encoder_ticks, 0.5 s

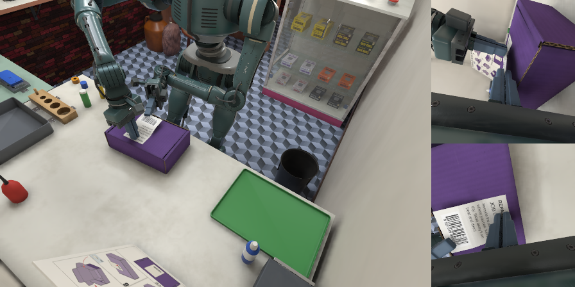R joints 96 5 -114 64 113 -63 -37, 540 25 887, 1 18 -98, 100 0 1, 2. L joints 24 2 -76 97 -61 -101 -12, 440 5 890, 93 36 -11, -12 1 -99, 0. Torso joints 381. Base. Camera 949 467 1495, -62 -25 -74, -45 89 8
3139,2102,750,2774,3329,1328,1624,2,2327,2073,1186,3153,1353,897,1907,0,381,0,0,2048

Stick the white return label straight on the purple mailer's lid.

3129,2099,749,2765,3328,1331,1618,6,2311,2061,1206,3155,1333,906,1888,14,380,0,0,2048
